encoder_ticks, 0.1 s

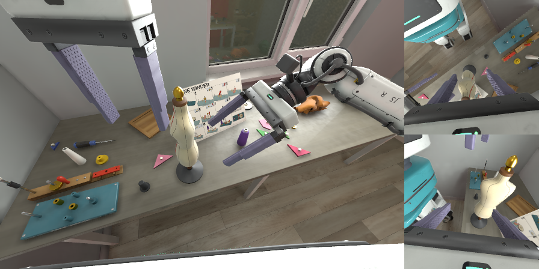R joints 69 56 -59 116 -60 70 -45, 373 -68 1071, -13 75 -64, 99 17 0, 128. L joints 126 31 -85 106 -53 102 -114, 335 100 1191, -1 -1 -100, 25 97 -1, 90. Torso joints 386. Base. Camera 148 -5 1352, 66 -4 -75, -6 -100 0
2833,2686,1377,3365,1360,2846,1538,128,3480,2406,1078,3257,1447,3210,747,90,386,0,0,2048

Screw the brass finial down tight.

done
